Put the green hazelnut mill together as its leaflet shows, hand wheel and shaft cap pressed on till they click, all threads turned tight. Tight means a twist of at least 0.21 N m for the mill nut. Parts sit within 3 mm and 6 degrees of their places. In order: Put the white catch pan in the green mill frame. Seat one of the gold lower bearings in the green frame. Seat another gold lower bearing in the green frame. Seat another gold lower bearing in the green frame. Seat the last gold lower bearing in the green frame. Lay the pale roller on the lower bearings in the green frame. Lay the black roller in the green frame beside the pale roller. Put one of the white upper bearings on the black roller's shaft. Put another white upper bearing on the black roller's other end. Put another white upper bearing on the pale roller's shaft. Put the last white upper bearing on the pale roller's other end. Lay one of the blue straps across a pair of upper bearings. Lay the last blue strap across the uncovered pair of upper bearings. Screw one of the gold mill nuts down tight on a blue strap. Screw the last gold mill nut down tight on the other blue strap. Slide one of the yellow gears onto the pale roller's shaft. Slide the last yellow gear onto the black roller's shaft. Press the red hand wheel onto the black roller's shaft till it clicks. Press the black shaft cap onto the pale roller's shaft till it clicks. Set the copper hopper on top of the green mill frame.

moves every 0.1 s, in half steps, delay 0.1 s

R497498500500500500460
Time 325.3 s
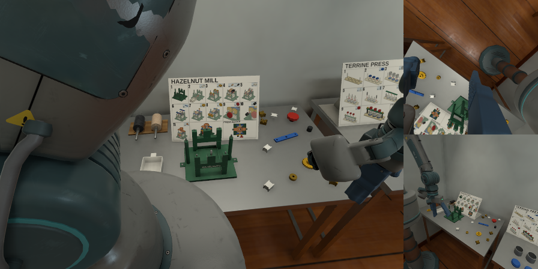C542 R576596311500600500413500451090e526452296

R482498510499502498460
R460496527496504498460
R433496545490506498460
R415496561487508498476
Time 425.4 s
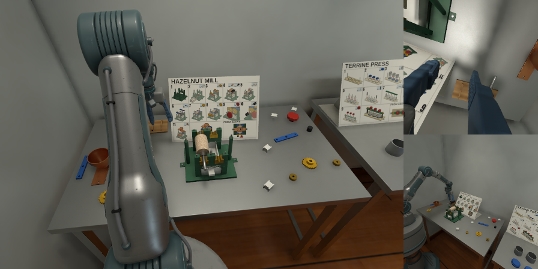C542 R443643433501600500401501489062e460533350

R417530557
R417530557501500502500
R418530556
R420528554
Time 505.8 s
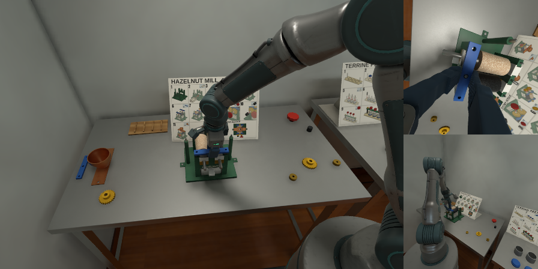C542 R506642389496597524491475596021e561516325

R502508499
R502506499
R502506499
hold
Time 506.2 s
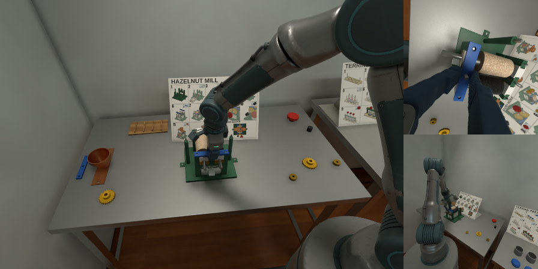C542 R506644389496597524491475596021e560517327

R503500497
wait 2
R503502497500500500510
R503502497500500500508
hold
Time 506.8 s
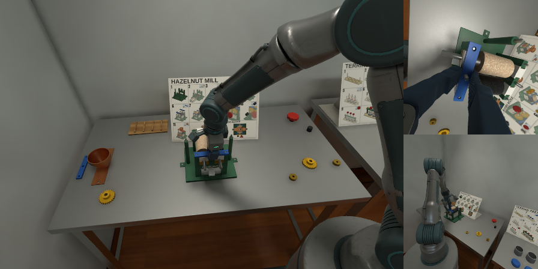C542 R506644389496597525491475596021e560517327

hold
hold
hold
R500468500
R493444501498498501500
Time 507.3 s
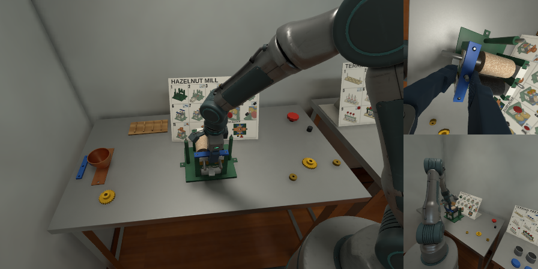C542 R506645389496597524491475596029e560517327

R460450503494494505500
R425480502489490509500
R398506505488488513500
R392518504486488515500
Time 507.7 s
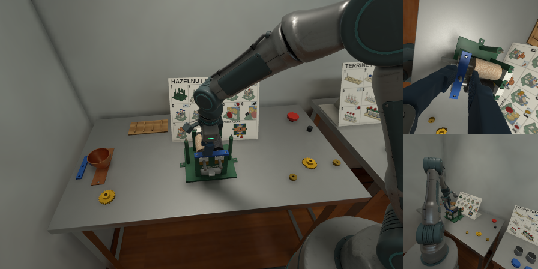C542 R498637390492598520488479597029e559517326

R395530502486488515500
R401540502488488516500
R406550503489488515500
R415554503491488514500
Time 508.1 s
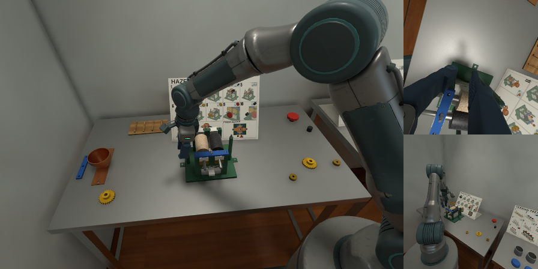C542 R476643391482598510481487597029e548527334

R432546501492492512500
R452532500495494510500
R475514498497496505500
hold
